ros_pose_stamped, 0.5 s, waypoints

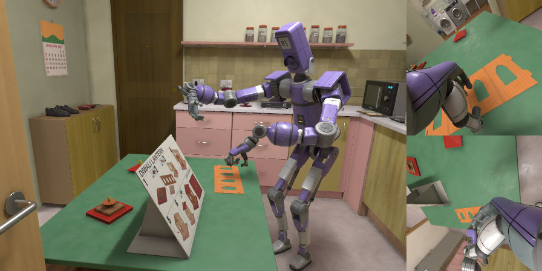R 643 -208 1062, 3 100 0, 19 0 -98, 46, tips 15 16 124, 21 77 126, 4 77 125, -12 78 122. L 574 47 804, 0 1 -100, -83 56 0, 27, tips 16 -18 106, 16 -76 108, 6 -44 74, -10 -40 66. Base. Camera 1402 1024 1303, -52 -82 -25, -85 53 2
right_pose: {position: {x: 0.6431, y: -0.2075, z: 1.0617}, orientation: {x: -0.703, y: -0.056, z: -0.076, w: 0.705}}
right_gripper: {position: 0.0461}
right_thumb: {thumb_x: 0.0148, thumb_y: 0.0161, thumb_z: 0.1241}
right_index: {index_x: 0.0210, index_y: 0.0775, index_z: 0.1256}
right_middle: {middle_x: 0.0041, middle_y: 0.0769, middle_z: 0.1252}
right_ring: {ring_x: -0.0124, ring_y: 0.0779, ring_z: 0.1217}
left_pose: {position: {x: 0.5744, y: 0.0471, z: 0.8036}, orientation: {x: -0.466, y: 0.885, z: 0.002, w: 0.001}}
left_gripper: {position: 0.0269}
left_thumb: {thumb_x: 0.0160, thumb_y: -0.0178, thumb_z: 0.1063}
left_index: {index_x: 0.0161, index_y: -0.0756, index_z: 0.1078}
left_middle: {middle_x: 0.0061, middle_y: -0.0437, middle_z: 0.0744}
left_ring: {ring_x: -0.0099, ring_y: -0.0405, ring_z: 0.0659}
base: {forward: 0.0000, left: 0.0000, turn_left: 0.000}

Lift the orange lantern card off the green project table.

right_pose: {position: {x: 0.6431, y: -0.2078, z: 1.0617}, orientation: {x: -0.703, y: -0.057, z: -0.077, w: 0.704}}
right_gripper: {position: 0.0464}
right_thumb: {thumb_x: 0.0153, thumb_y: 0.0157, thumb_z: 0.1243}
right_index: {index_x: 0.0210, index_y: 0.0777, index_z: 0.1256}
right_middle: {middle_x: 0.0041, middle_y: 0.0768, middle_z: 0.1252}
right_ring: {ring_x: -0.0124, ring_y: 0.0777, ring_z: 0.1217}
left_pose: {position: {x: 0.5698, y: 0.0514, z: 0.7615}, orientation: {x: -0.467, y: 0.884, z: 0.002, w: 0.001}}
left_gripper: {position: 0.0265}
left_thumb: {thumb_x: 0.0159, thumb_y: -0.0177, thumb_z: 0.1062}
left_index: {index_x: 0.0158, index_y: -0.0756, index_z: 0.1078}
left_middle: {middle_x: 0.0061, middle_y: -0.0437, middle_z: 0.0747}
left_ring: {ring_x: -0.0106, ring_y: -0.0405, ring_z: 0.0660}
base: {forward: 0.0000, left: -0.0001, turn_left: 0.000}
